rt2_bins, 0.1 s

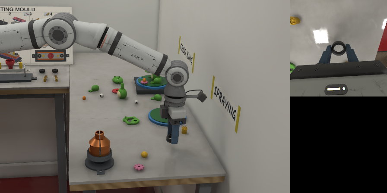R 737 -316 55, 1 -1 -100, -17 -98 1, 39. Camera 186 -1394 732, 35 84 -41, 93 -36 4

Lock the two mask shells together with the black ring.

0 128 128 128 128 128 128 188
